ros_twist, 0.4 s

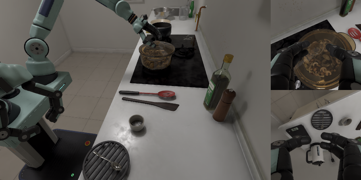R 509 -289 271, 37 -6 -93, 42 90 11, 24, tips 0 -24 159, 15 23 160, -15 23 161. L 736 449 205, 75 -8 -66, -27 -94 -19, 52, tips 0 42 177, 15 -28 179, -15 -37 178. Camera 807 -479 581, -18 74 -64, 98 19 -6

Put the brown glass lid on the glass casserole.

right_twist: {linear: {x: 0.000, y: 0.000, z: 0.000}, angular: {x: 0.00, y: 0.00, z: 0.00}}
right_gripper: {position: 0.024}
right_thumb: {thumb_x: 0.000, thumb_y: 0.000, thumb_z: 0.000}
right_index: {index_x: 0.000, index_y: 0.000, index_z: 0.000}
right_middle: {middle_x: 0.000, middle_y: 0.000, middle_z: 0.000}
left_twist: {linear: {x: -0.009, y: 0.002, z: 0.011}, angular: {x: 0.00, y: 0.00, z: 0.00}}
left_gripper: {position: 0.065}
left_thumb: {thumb_x: 0.000, thumb_y: -0.001, thumb_z: 0.000}
left_index: {index_x: 0.000, index_y: -0.016, index_z: -0.002}
left_middle: {middle_x: 0.000, middle_y: -0.002, middle_z: 0.000}
